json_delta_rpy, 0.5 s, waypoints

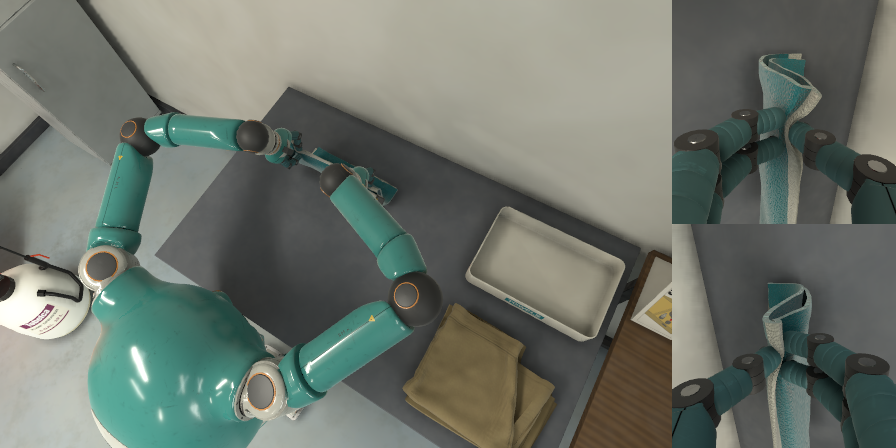R 593 -130 177, 45 -1 -89, -89 1 -45, 0, tips 0 -11 145, 12 6 147, -12 5 145. L 595 96 176, 45 0 -89, 89 -1 45, 1, tips 0 11 146, 12 -7 146, -12 -7 145. Base. Camera 164 -422 1170, 28 28 -92, 53 -84 -10

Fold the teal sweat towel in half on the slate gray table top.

{"right": {"position": {"x": -44.8, "y": 0.9, "z": -37.9}, "rotation": {"roll": 0.0, "pitch": -3.3, "yaw": -0.1}, "thumb": {"thumb_x": 0.0, "thumb_y": 29.4, "thumb_z": -18.4}, "index": {"index_x": 0.0, "index_y": -24.2, "index_z": -13.5}, "middle": {"middle_x": 0.0, "middle_y": -20.0, "middle_z": -11.4}}, "left": {"position": {"x": -45.4, "y": 1.1, "z": -37.1}, "rotation": {"roll": 0.2, "pitch": -3.4, "yaw": -0.1}, "grip": 0.00, "thumb": {"thumb_x": 0.0, "thumb_y": -31.9, "thumb_z": -20.5}, "index": {"index_x": 0.0, "index_y": 23.0, "index_z": -12.2}, "middle": {"middle_x": 0.0, "middle_y": 21.4, "middle_z": -11.6}}, "base": {"forward": -0.2, "left": 0.0, "turn_left": 0.0}}
